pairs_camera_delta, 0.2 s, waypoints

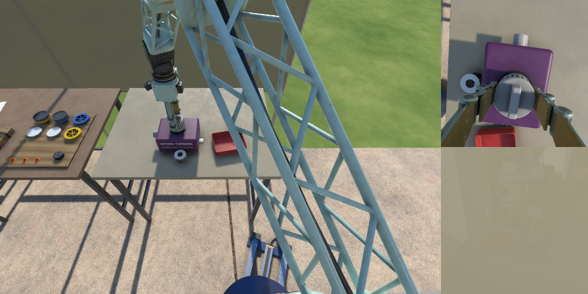R -211 -124 954, 0 61 79, 0 -79 61, 72. Base. Camera 832, 0 -61 -79

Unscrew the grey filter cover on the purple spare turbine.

position x=+0 y=+0 z=+0 rotation rx=+0.0 ry=-12.5 rz=-16.3 grip=-9 | base forward=+0 left=+0 turn_left=+0.0
